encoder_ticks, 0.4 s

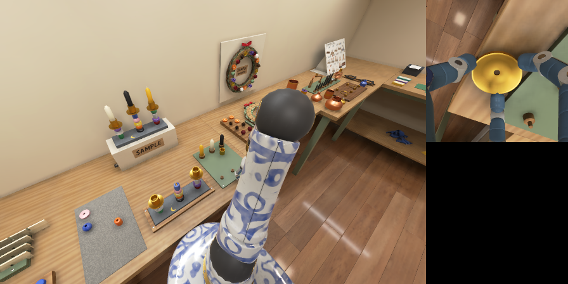R joints 69 22 15 125 -10 34 -48, 267 -302 14, 1 0 -100, 100 1 1, 51, tips 0 -33 146, 29 17 146, -29 17 146. Torso joints 434. Base. Camera 6 101 682, 58 -43 -69, -60 -80 0
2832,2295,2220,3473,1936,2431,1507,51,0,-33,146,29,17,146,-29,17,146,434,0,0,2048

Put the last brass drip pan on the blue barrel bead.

2836,2280,2224,3470,1943,2448,1501,36,0,-27,144,23,13,144,-20,12,144,434,0,0,2048
